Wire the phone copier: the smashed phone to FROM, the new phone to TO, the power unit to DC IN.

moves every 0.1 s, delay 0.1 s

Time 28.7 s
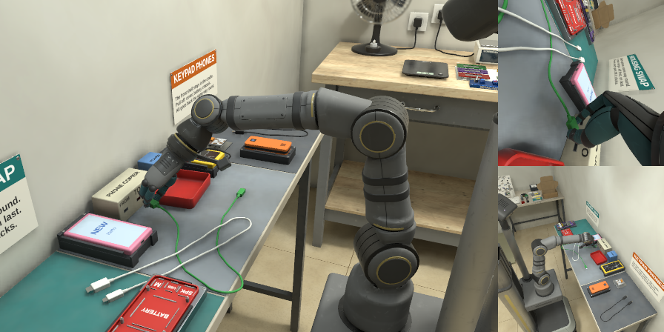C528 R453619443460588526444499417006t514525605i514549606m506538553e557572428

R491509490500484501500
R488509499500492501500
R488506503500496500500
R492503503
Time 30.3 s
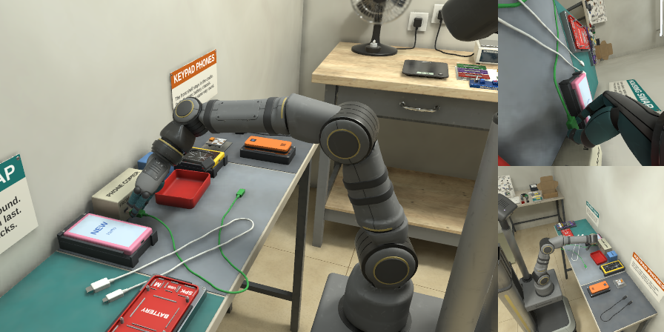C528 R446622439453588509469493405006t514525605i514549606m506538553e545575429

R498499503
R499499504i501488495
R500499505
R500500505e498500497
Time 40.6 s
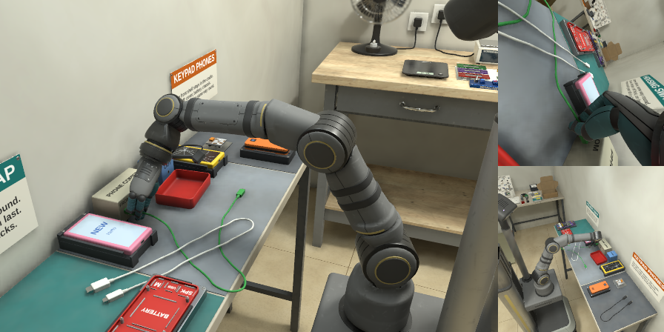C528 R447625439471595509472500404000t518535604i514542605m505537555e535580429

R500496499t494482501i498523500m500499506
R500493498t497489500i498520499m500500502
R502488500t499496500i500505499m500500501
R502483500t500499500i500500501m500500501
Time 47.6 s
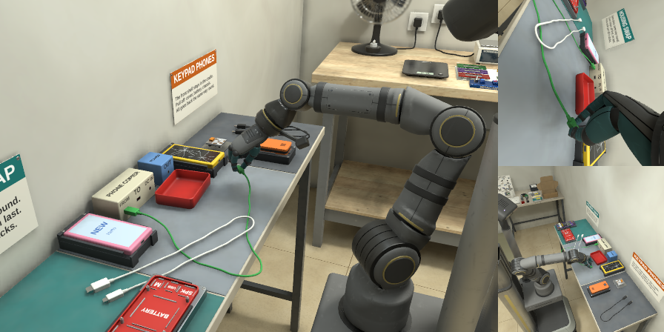C528 R496618479481591538411500455002t513528604i513548606m506538552e596578437

R500502527502463501500i503477489
R500503526501463501500
R498505524501464501500
R494507521501471501500
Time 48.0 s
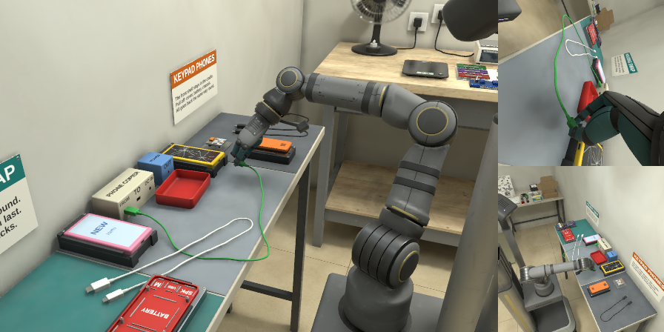C528 R496619488463589526443500418002t513529604i515548606m506538552e592583455

R490509516501479500500
R487508510501488500500
R486506506t503515494i502483493
R490503503t503510497i501489496
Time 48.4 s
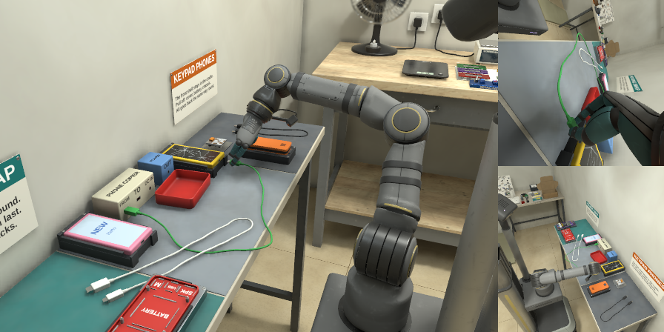C528 R493621493457589516465500406002t513529604i515548606m506538552e584589468

hold
hold
hold
hold
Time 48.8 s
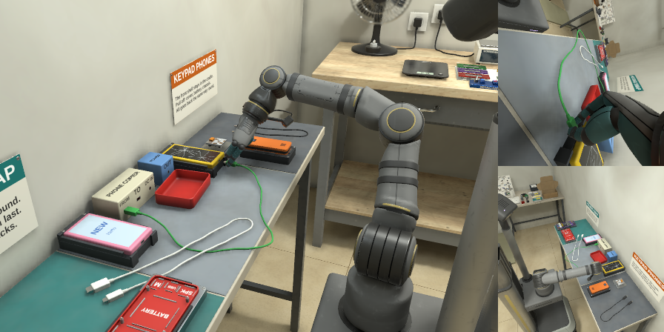C528 R491622494457589516465501406003t514528604i514548606m506538552e582590469

hold
R499499500
hold
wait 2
R499499499499497500500
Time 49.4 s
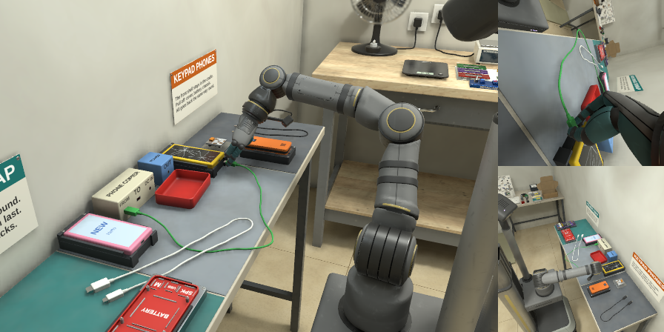C528 R491622494457589517465501406003t514528604i514548606m506538552e582590469

R497498498499494499500
R496498499499493499500
R495498499499494499500
R496499500
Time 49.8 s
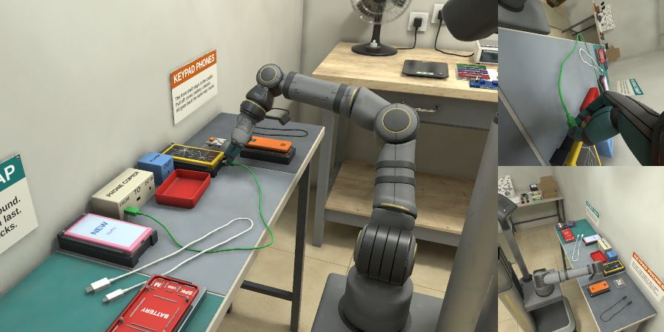C528 R490621493457589513471500404003t514528604i514548606m506538552e580591471

R495499501
R496500502
R496500502
R497500503
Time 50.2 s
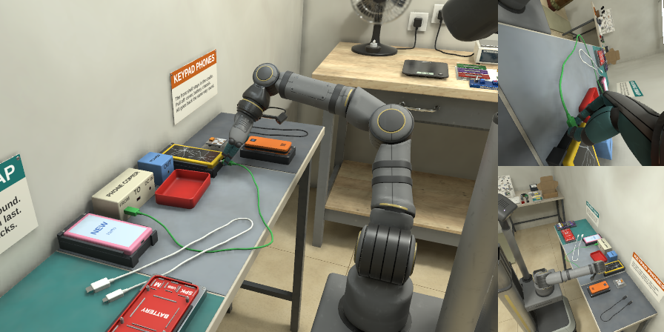C528 R489621494457590512473500404003t515528604i514548606m506538552e577592472

R499500503
R500500504
R500500503
R498500502
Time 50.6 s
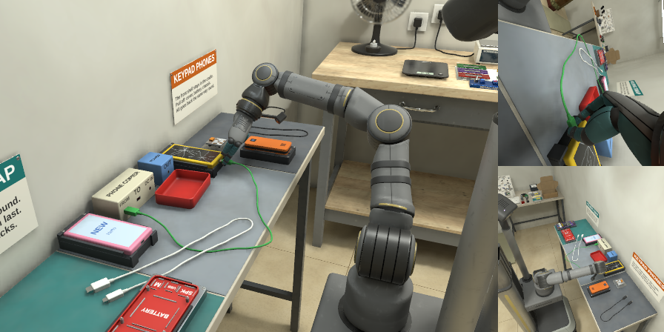C528 R488621495457590512473500404003t515528604i514548606m506538552e577592472

R496500499
R496500499
Rt500511497i501489496
hold
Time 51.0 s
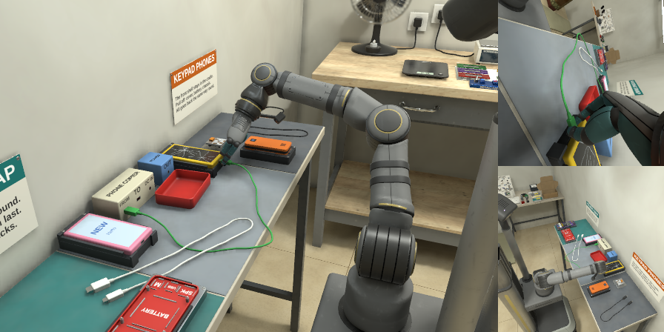C528 R488621495457590512473500404003t516528604i514548606m506538552e576593473

Rt498512496i501488496
Rt498514495i502486495
R499500500500499500500t499517494i503482493
R498500501500497500500t499519493i504480491
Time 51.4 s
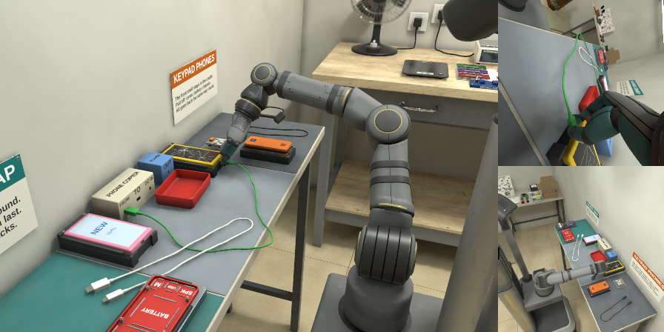C528 R488621495457590512473500404002t515528604i513549606m506538552e576593473

R497501502500495500500t500521492i504478490
R495501503500494500500t499519493i503480491
R495501503500494500500t499520491i504479490
R495501503t498521491i504477489
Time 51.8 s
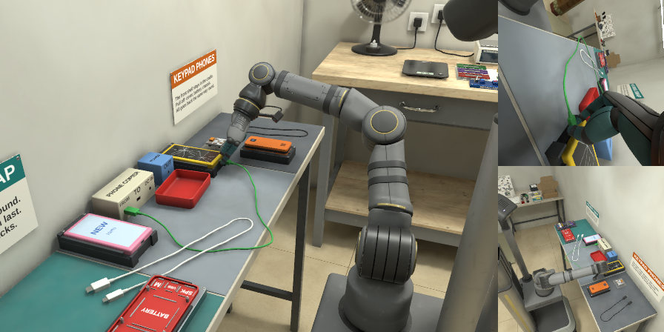C528 R487621495456589509478500402001t516529604i513548606m506538552e574594474

hold
Ri504476489
hold
hold
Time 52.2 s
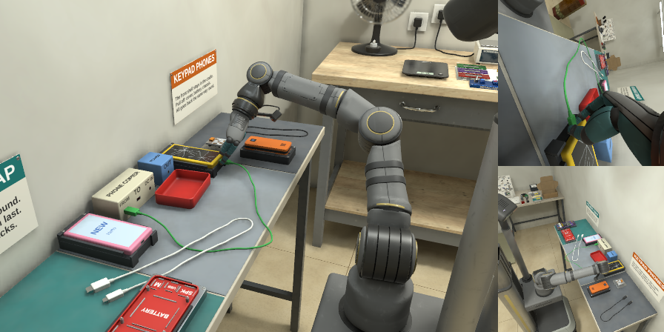C528 R487621495456590508481499402001t516530604i514549606m506538552e572595475

R496501503500496500500t498524489i505471485
R495501504500493500500t498525488i506470484
R493501505500492500500
R493501504
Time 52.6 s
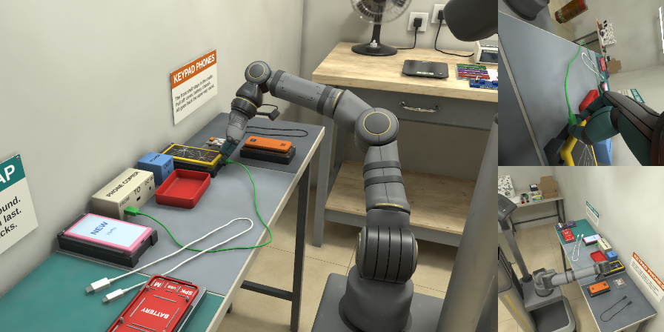C528 R487621495456590506484499401001t516530604i514549606m506538552e571596476

R494501503
R495501502501499501500
hold
Rt496524489
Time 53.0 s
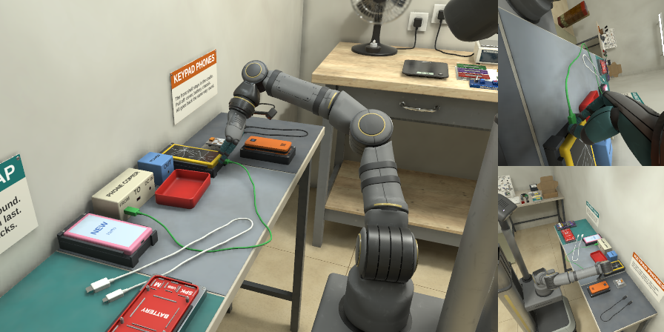C528 R486621496456590504489500401000t517531604i513549606m506538552e568597477

hold
Rt496518492i504476489
R497501501t498506498i501491497
R498501501t500499500i500501500
R500500500
R501499499t500498500i500501500
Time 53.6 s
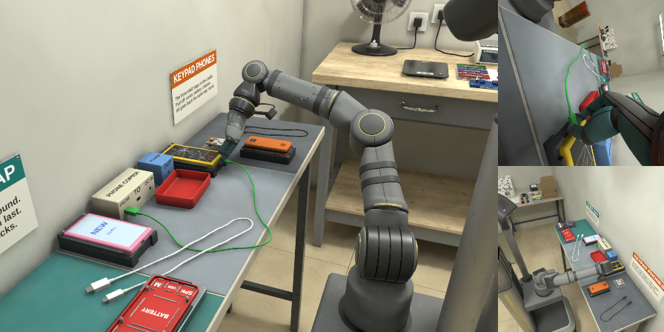C528 R486621496455589505489500401002t518530604i513551607m506538552e568597477

R502496498t500498500i500501500
R502494499t498494500i499506499m500500501
R502489499t496488500i499510498m500500502
R502486500t496490501i499508499m500499506
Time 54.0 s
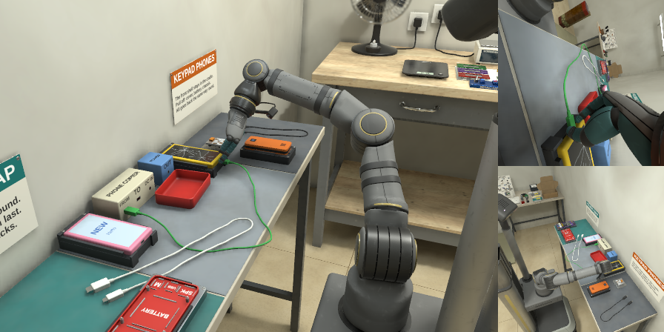C528 R486620496455589505489500401006t517527604i513553606m506538552e569596477

R502486499t497495501i500504500m500498507
R501489499m500499506
R500493499t499501500m500500504
Ri500499500
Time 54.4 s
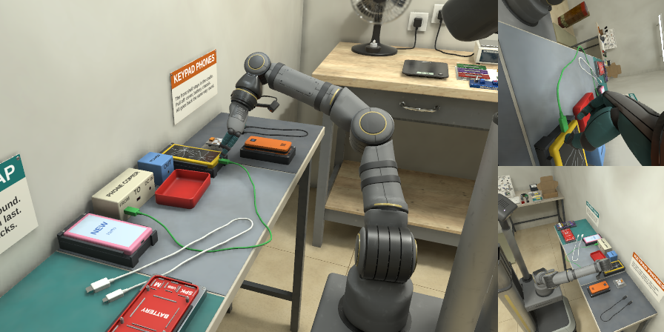C528 R487616495455589505489500401018t513518605i513561606m506536560e568595476

Rm500500502
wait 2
R499497499499502499500t500495500i500505500
R497494497499505498500t500490500i500510500
R493493493499512495500
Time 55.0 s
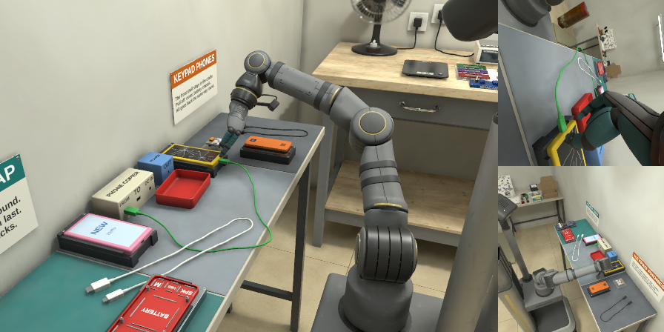C528 R487615495455589505489500401017t513518605i513560606m506536562e568595476

R489494489499519493500
R486497485498526491500t500497500
R484498484496530490500e504477477
R483499483495532489500
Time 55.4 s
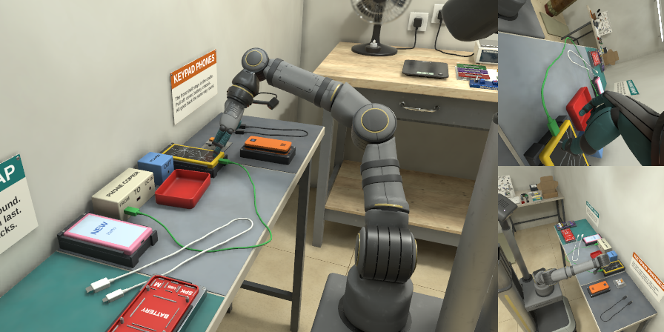C528 R485613493462592510474500403031t513509605i513570606m506536562e569591472

R483499483494532489500
R483500483493533490500
R483500483492533491500
R483500483491533492500
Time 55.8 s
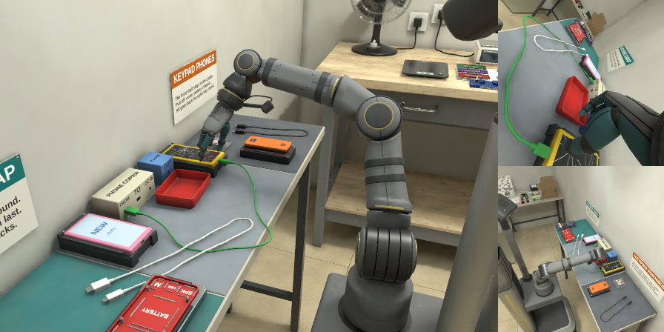C528 R479613486481597516437500423032t513508605i513570606m506536562e568584464

R483500484490532493500
R483500484489532494500
R484501485489533495500
R484501484489533496500
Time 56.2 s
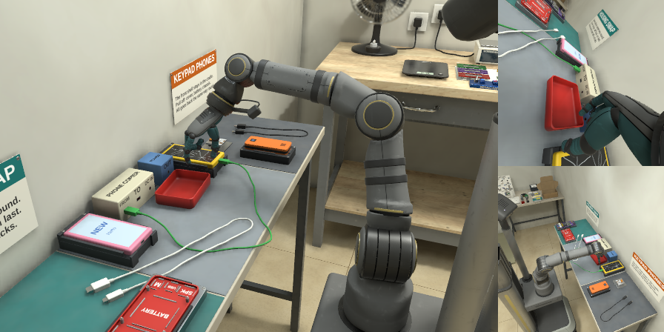C528 R474613481494599510414500449032t513508605i513570606m506536562e566579456

R485501485489533497500
R485501484488532498500
R485501485488532499500e493491472
R486502486489530500500
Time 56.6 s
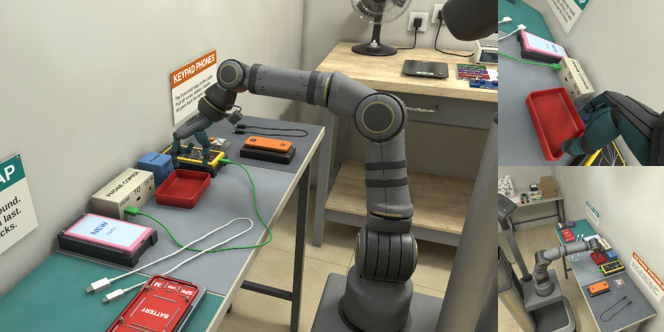C528 R469614475501600496400501490032t513508605i513570606m506536562e564575448

R488502488491526501500
R491503491493518501500
R494504494496511501500
R497503497
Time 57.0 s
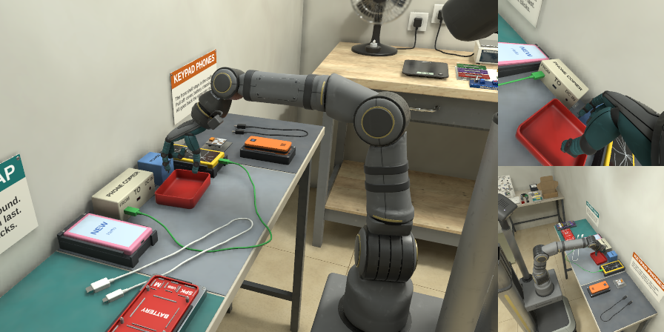C528 R464615470497599484402501522032t513508605i513570606m506536562e562573440

R498502498
hold
hold
R500500501
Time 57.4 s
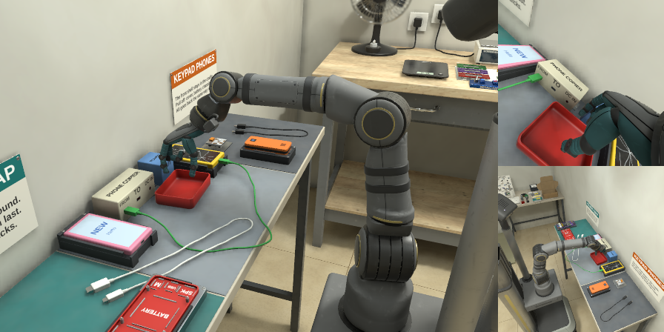C528 R463615469496599483403501526032t513508605i513570606m506536562e561573439

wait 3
R500500501
hold
hold
R502503500t500505500i500496500
R505507499
R506512498t500505500i500496500
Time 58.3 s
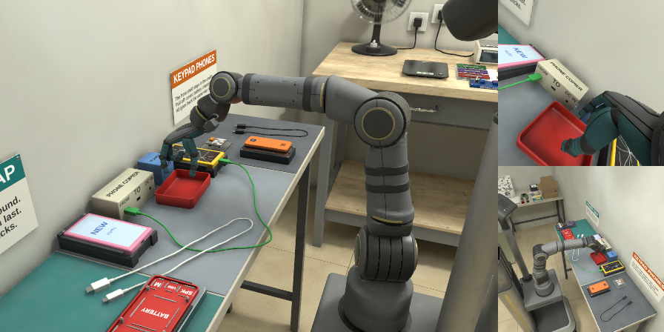C528 R464616469496599483403501526031t513509605i513569606m506536562e562573439

R506515498t500501500i500499500
R504516498t500508499i501492499m500500499
R504516499t500501500i500498500m500501500
R506513498t500507499i500492499
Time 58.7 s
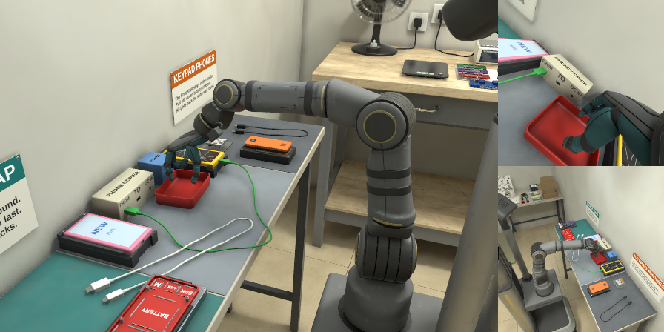C528 R466620468496599483403501526024t513514605i513564605m506536562e562572434

R510510497t500499500i500502500
R514507495i500502500
R516503495
R516501495
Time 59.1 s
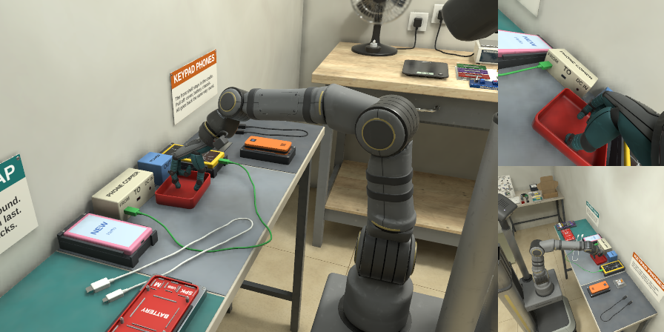C528 R469624467496599483403501526020t513517604i513562605m506537562e560571426

R517499495t500498500
R517500495t500498500
R517500494t500498500
R514499495
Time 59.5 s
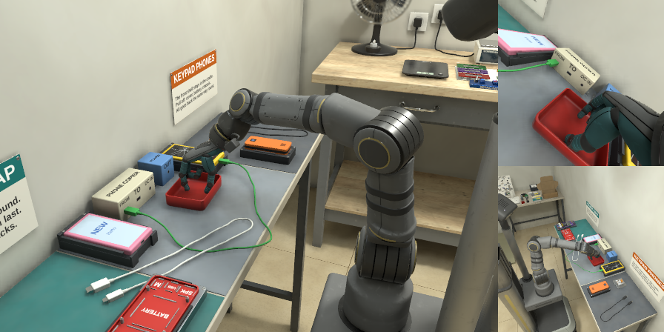C528 R474625465496599483403501526021t513516604i513563605m506537562e557573414

R511499496t500498500
R504498499
R499496501
R497490502
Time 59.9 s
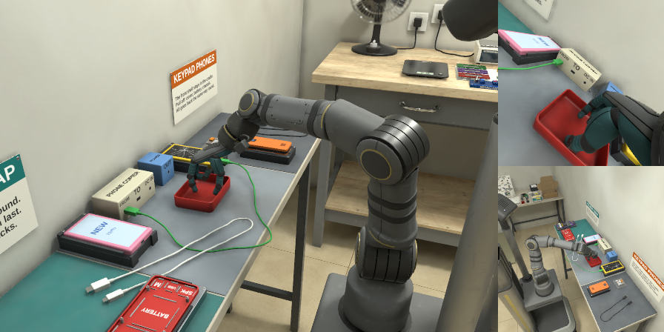C528 R478624464496599483403500526023t513515604i513563605m506537562e558574409

R498484502t500500501
R499483501t500501500
R499486501
R500492501
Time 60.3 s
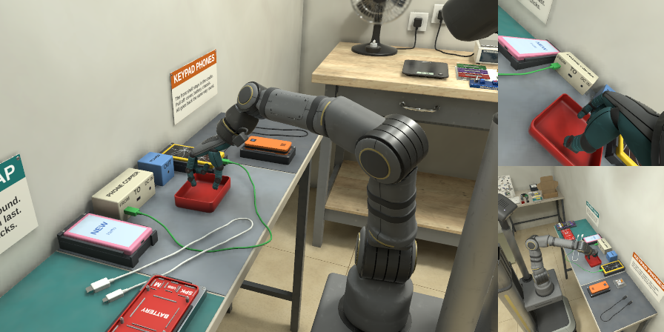C528 R478621464496599483403501526023t513514605i513563605m506537562e557574409

hold
hold
hold
R497496495499501500500t500497500i500503500
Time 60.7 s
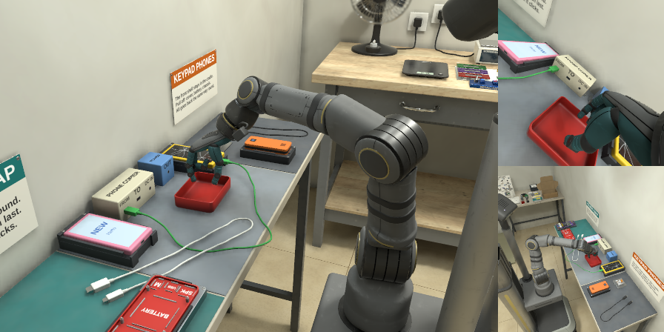C528 R478618464496599483403501526022t513515604i513563605m506537562e557574409

R494493488498503501500t500493500i500507500
R486492471496508501500
R479494455495512502500
R472497439493516503500
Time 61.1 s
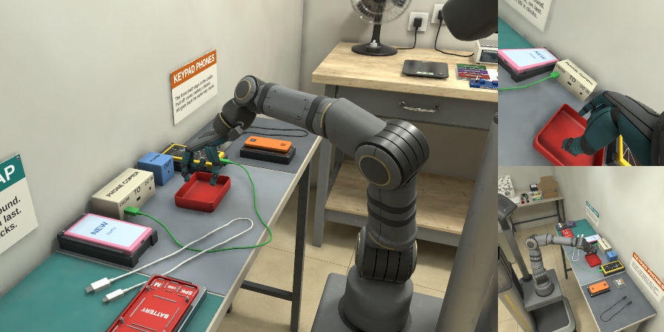C528 R475616458494598481405501531031t513510604i513569605m506537562e557575406

R469499432492518504500i500501500e500523453
R467500428492519504500
R467501428492519505500
R467501427492519505500
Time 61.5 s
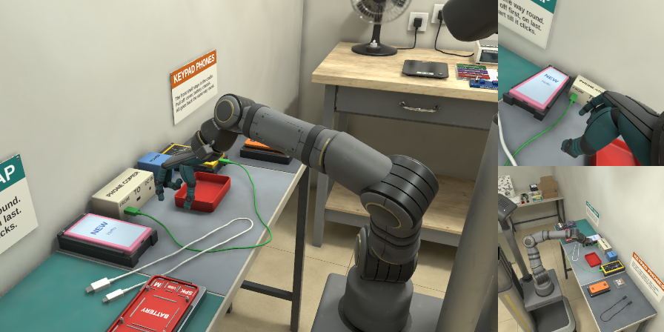C528 R464615435486596475414500551033t513508604i513570605m506537562e556582391

R468500427492519506500
R468500427492519506500
R469501429493519506500
R472502437494517506500
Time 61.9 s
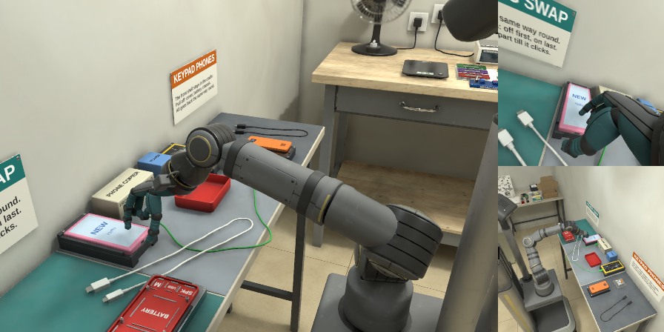C528 R452615410473592472427500569033t513508604i513570605m506537562e555594377

R477503449495514505500
R484503465496509504500
R490504479497505503500
R495503491
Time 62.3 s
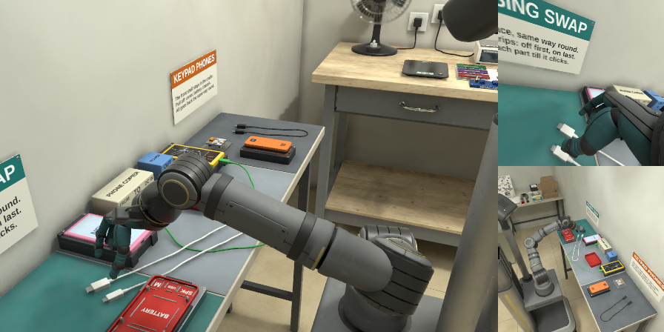C528 R445616393465589472438500579033t513508604i513570605m506537562e551603371

hold
hold
hold
R498503503t500503500i500497500
R497507505t500506500i500495500
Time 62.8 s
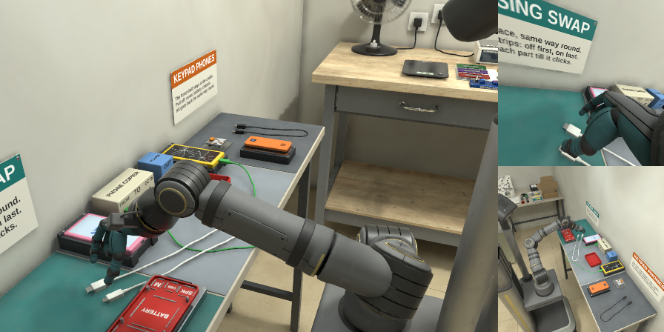C528 R444617391463588472440500580033t513508604i513570605m506537562e551605370

R495514508i500495500e495506498
R494519510500501500500t500505500i500495500
R495520509t500504500i500495500
R496518506t500504500i500495500
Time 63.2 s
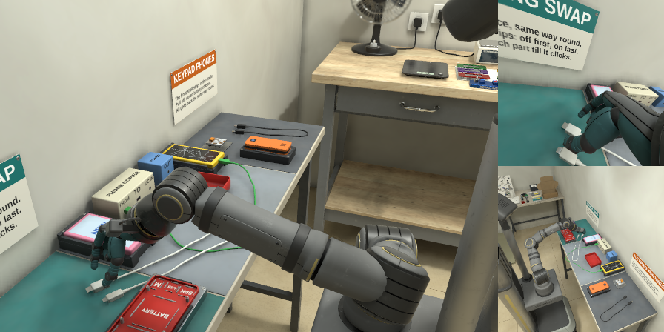C528 R442622393462588472440500580024t513514604i513564605m506537562e550606370

R498514503t500503500i500495500
R499510501t500504500i500495500
R500505501i500495500
R500502501t500504500i500495500
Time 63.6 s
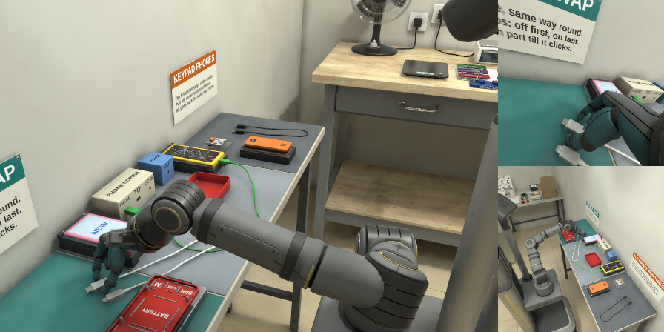C528 R441627394462588472440500580016t513518604i513558605m506537562e550608369

Rt500504500i500495500
Rt500504500i500495500
Rt499504500i500495500
Rt499504500i500495500
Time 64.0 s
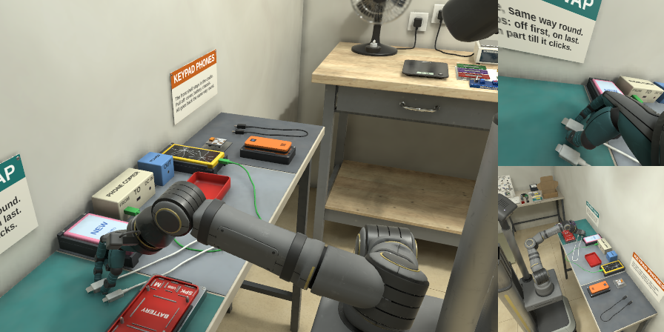C528 R441627394462588472440500580010t513522604i513552605m506537562e550608369

Rt499504500i500494500
Rt500504499i501495498
Rt501513496i502487495m500499498
Rt502520493i504481491m500500497
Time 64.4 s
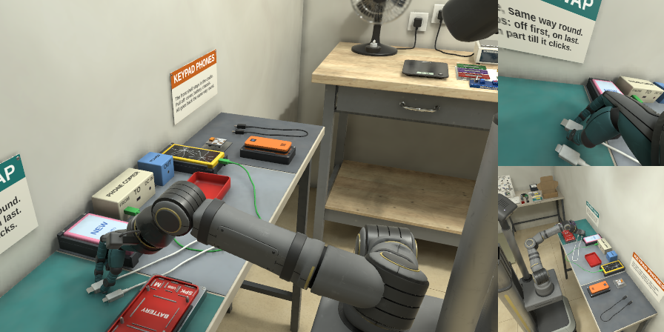C528 R441627394462588472440500580007t513524605i513550606m506537562e550608369

Rt501513496i502489496
Rt501509497i502491497m500500497
Re506483507
Rm500500497e511468516
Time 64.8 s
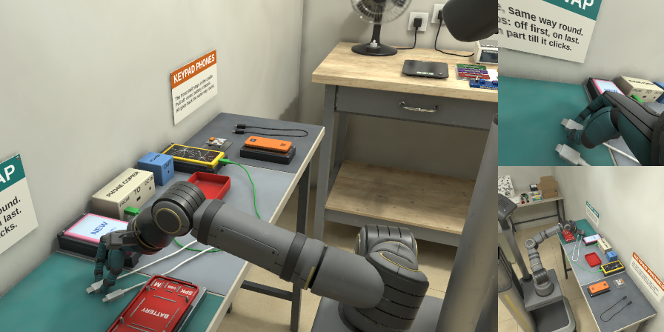C528 R441627394462588472440500580006t513525604i513549605m506537559e550608369

R500500501e514456525
Re511457529
Rm500500498e509461531
Re505465533
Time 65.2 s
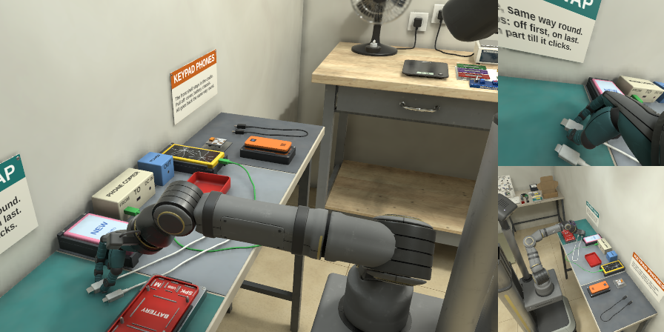C528 R441627394462588472440500580006t514524604i514549605m506537556e554596375

Re503469534
Rm500500498e501473535
Rt501512497i501489496e499477534
Rt501509498i501491497m500501498e497480534
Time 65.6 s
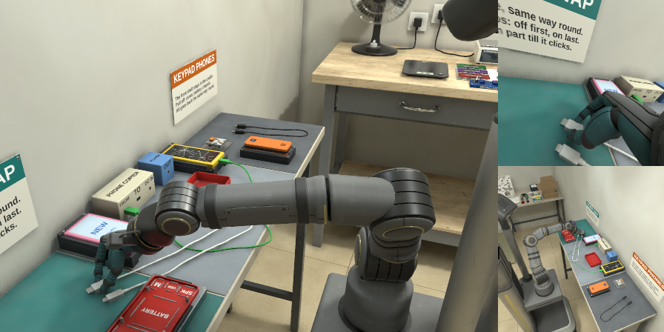C528 R441627394462588472440500580006t514525604i514549605m506537555e555585387

Re496482534
Re494485533
hold
R500499501e497495515
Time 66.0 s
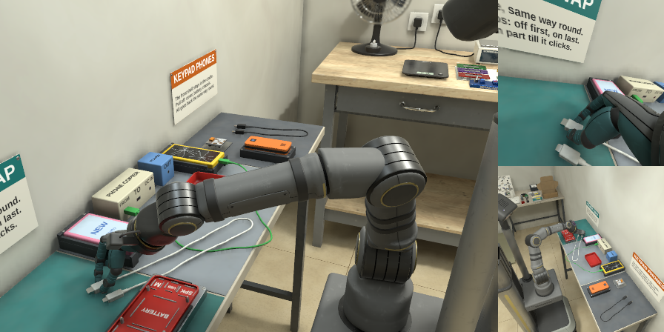C528 R441627394462588472440500580007t514524604i514549605m506538553e554578399

Re499498506
hold
hold
R500499501
R500495501
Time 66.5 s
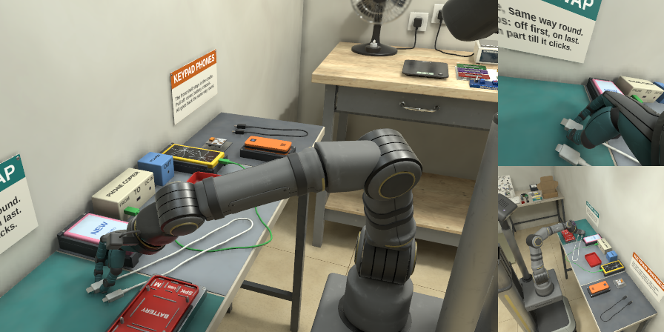C528 R441627394462588472440500580007t514524604i514549605m506538553e553577402

R500489502499501500500
R502478507499506500500
R504470515499513500500
R510469533499522500500
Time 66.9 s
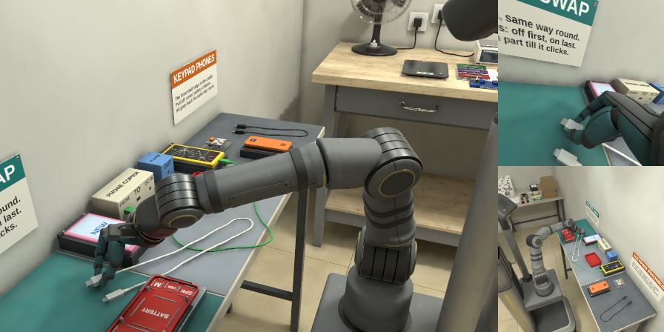C528 R442623395461588473443501582007t514524604i514549605m506538553e553576403

R515475551499529500500
R520485567499534500500t501512497i502489496
R522493573499535500500t501514496i502487495
R523498575499536499500t501516495i502484494
